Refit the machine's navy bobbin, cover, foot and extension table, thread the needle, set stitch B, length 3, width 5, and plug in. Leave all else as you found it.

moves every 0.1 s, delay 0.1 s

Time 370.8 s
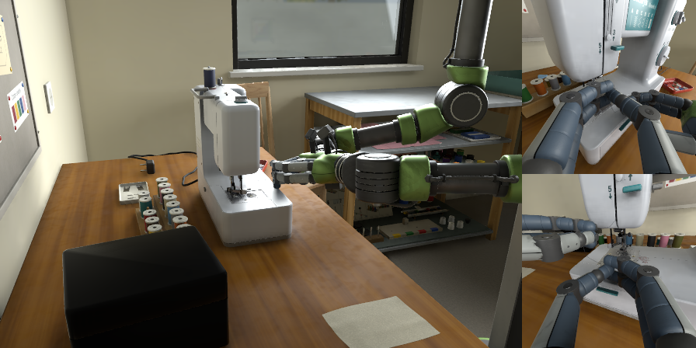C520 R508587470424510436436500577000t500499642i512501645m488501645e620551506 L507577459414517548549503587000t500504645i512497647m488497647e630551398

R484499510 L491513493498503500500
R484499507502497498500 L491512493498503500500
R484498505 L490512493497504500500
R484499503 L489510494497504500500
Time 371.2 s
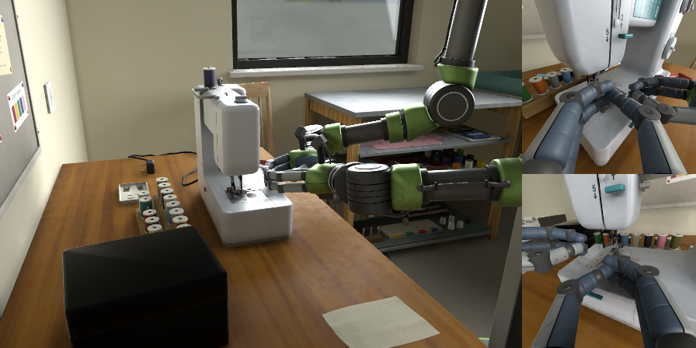C520 R503587473426513434433500574000t500499642i512501645m488501645e613551507 L504581456415518550551505586000t500504645i512497647m488497647e626551398

R483499502501499499500 L489509494497504500500
R484499501502499499500 L489508494497504500500
R484499499 L489507495497504500500
R486499498 L490506496497504500500
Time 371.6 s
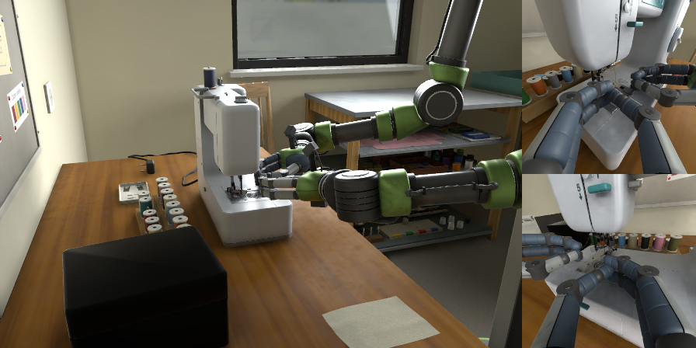C520 R498587473427514433432500574000t500499642i512501645m488501645e607551508 L501585455417519553555508583000t500504645i512497647m488497647e620550399

R487499498501500499500 L490504496498503500500
R489499498 L492503496498503500500
R493499498
L498501499
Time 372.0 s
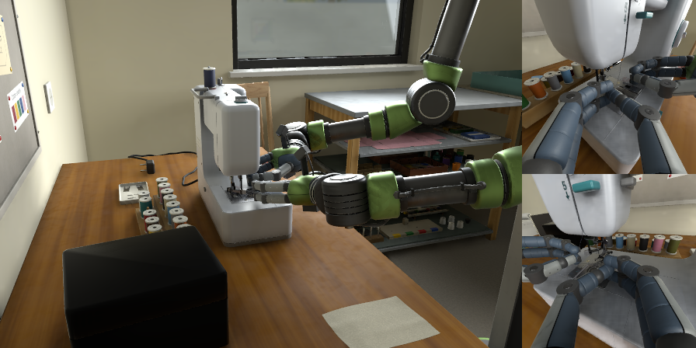C520 R494587473428516433432500573000t500499642i512501645m488501645e603550509 L498586454419520555558510581000t500504645i512497647m488497647e615549399

hold
hold
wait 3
R500499500 L500499499500501500500
R499499500 L499499499500502500500
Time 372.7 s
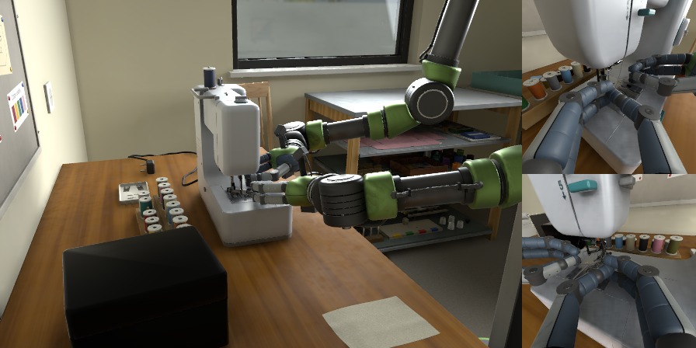C520 R493587473428516433432500573000t500499642i512501645m488501645e602550509 L497587454420521556559510580000t500504645i512497647m488497647e614549399

R498499500 L497500498
R497499499 L496500498500503500500
R497499499 L495500498
R496499499 L494499498
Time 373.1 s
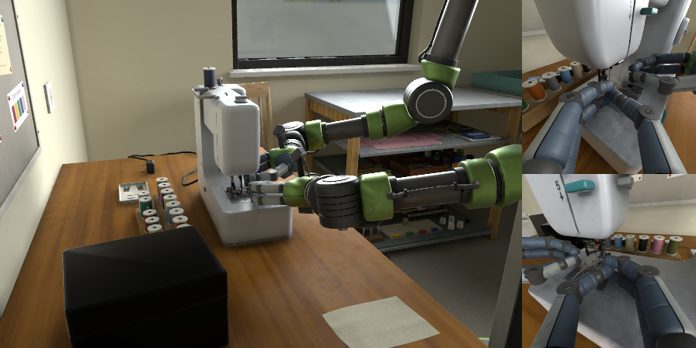C520 R492587473427516433432500573000t500499642i512501645m488501645e601550509 L496587453421521558561510579000t500504645i512497647m488497647e612549399

R496499499 L494499497
R496499499 L494499497
R496499499 L494499497
R496499499 L494499497
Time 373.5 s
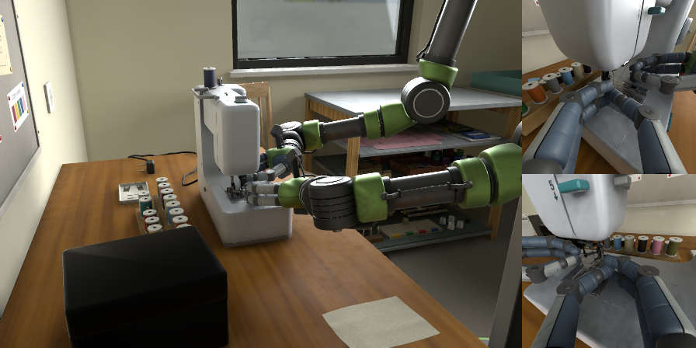C520 R490587472427516433432500573000t500499642i512501645m488501645e600550509 L494587453422521559561510578000t500504645i512497647m488497647e609548399

R496499499 L495498497t500496498
L494498497t500495497i500505498m500504498
R498500500 L495498498
Lt500495498m500505498
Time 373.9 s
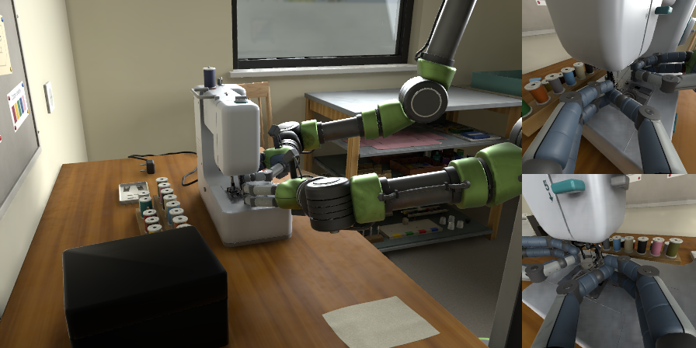C520 R489587472428516433432500573000t500499642i512501645m488501645e598549509 L492587451422521559562510578000t500504645i512497647m488497647e608547399

L499499500
hold
hold
R500499500
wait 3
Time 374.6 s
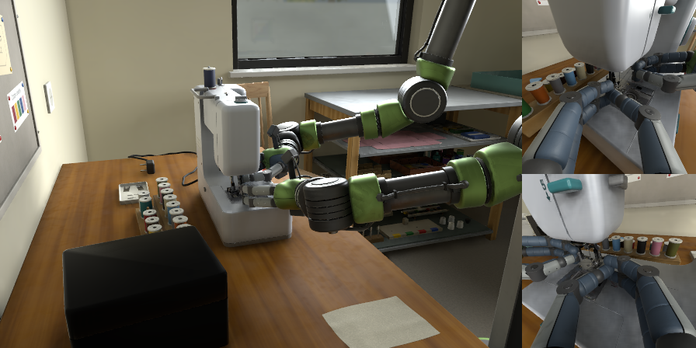C520 R489587472427516433432500573000t500499642i512501645m488501645e598549509 L492587451422521559562510578000t500504645i512497647m488497647e607547399

R500499499500499500500 L499498501
R498499498500498500500 L498498501
R497499496500497500500 L498498501500501501500
R495500496500497500500
R495501495
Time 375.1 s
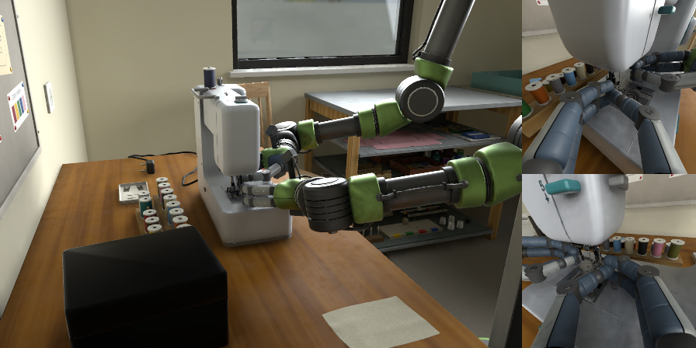C520 R488586471429516431431500572000t500499642i512501645m488501645e596549509 L492587451422521559562510578000t500504645i512497647m488497647e607547399

R494500495500498500500 L499498500
R494500495
R494499495
R495499495
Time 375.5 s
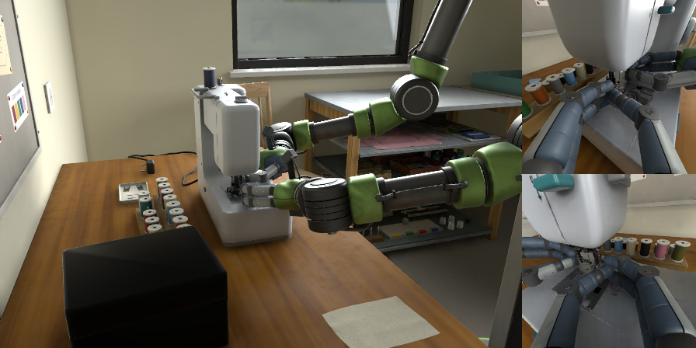C520 R486587470430516430429500571000t500499642i512501645m488501645e593548510 L492587451422521560562511578000t500504645i512497647m488498646e607547399

R495499496
hold
hold
hold
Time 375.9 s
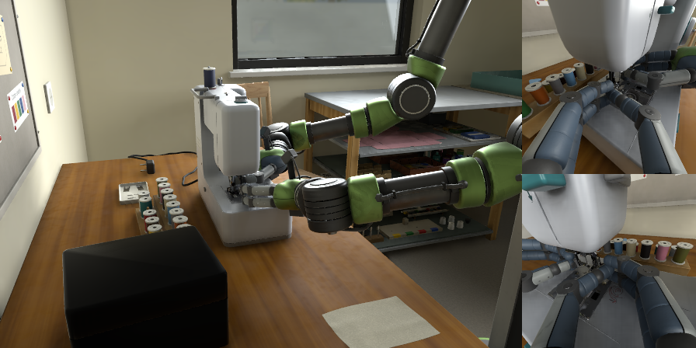C520 R484587469430516430429500571000t500499642i512501645m488501645e591547510 L492587451422521560562511578000t500504645i512497647m488498646e607547399

R501499499
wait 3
R502499500 L499497500501499500500
R503499500
R505499500
R506500500 L499498500500499501500
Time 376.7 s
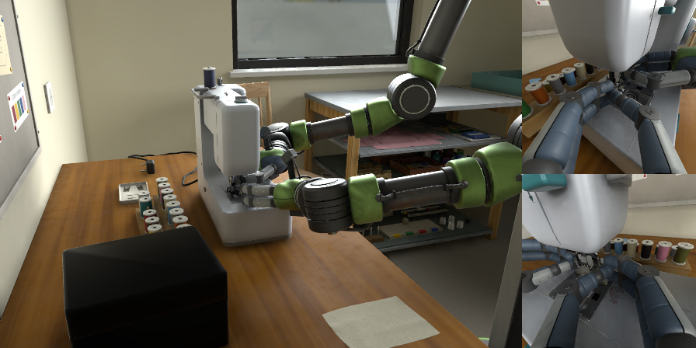C520 R484587469430516430429500571000t500499642i512501645m488501645e591548509 L492587451422521559562510578000t500504645i512497647m488498646e607547399

R506500499
R505500499
R504499499
hold
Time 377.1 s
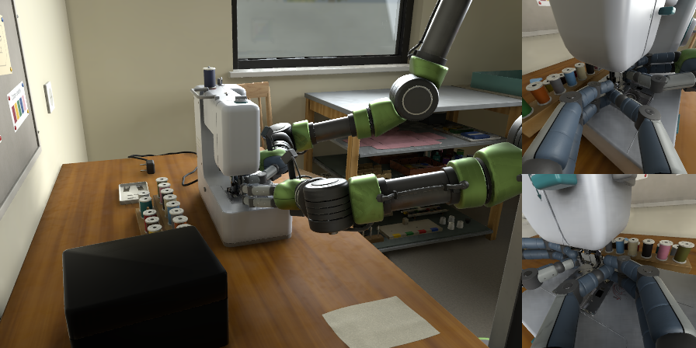C520 R486587469430516430429500571000t500499642i512501645m488501645e593548509 L492587451422521559561510578000t500504645i512497647m488498646e607547399

hold
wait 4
R499499500 L499497500
R498499500
R497499499 L499497500500500500500
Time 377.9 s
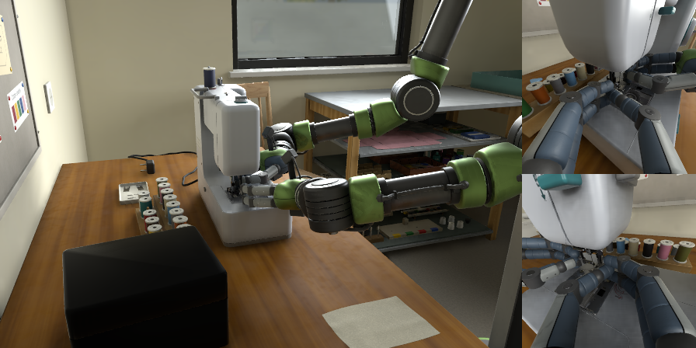C520 R486587468430516430429500571000t500499642i512501645m488501645e593548509 L492587451422521559561510578000t500504645i512497647m488498646e607547399

R496499499
R496499498
R497499498
hold
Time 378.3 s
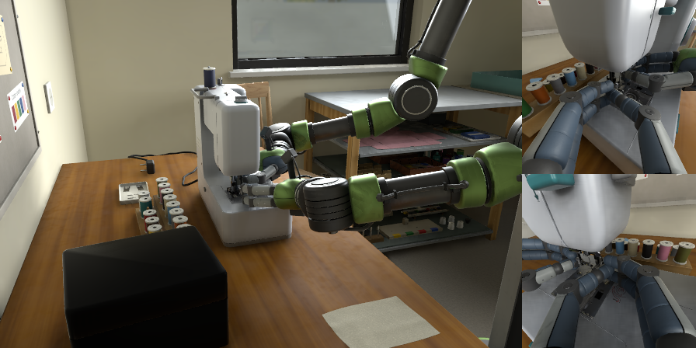C520 R485587468430516430429500571000t500499642i512501645m488501645e592548509 L492587451422521559562510578000t500504645i512497647m488498646e607547399

hold
hold
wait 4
R503500501
R505500502
